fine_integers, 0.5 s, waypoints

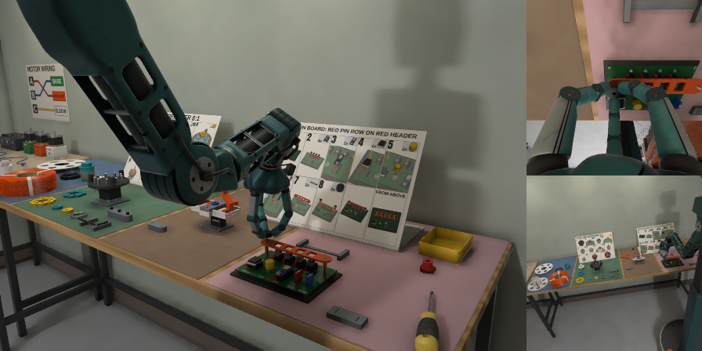R 545 115 74, 0 0 -100, -43 -90 0, 16, tips 0 -16 152, 14 8 152, -15 9 152. Base. Camera -104 -471 414, 72 66 -24, 67 -74 -2
54461,11486,7404,-30637,6879,5,1635,0,-1597,15191,1359,785,15205,-1537,888,15226,0,0,0

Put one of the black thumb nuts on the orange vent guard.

54157,11423,7053,-30619,6880,6,157,0,-633,14707,16,46,14417,-129,90,14448,14,0,1
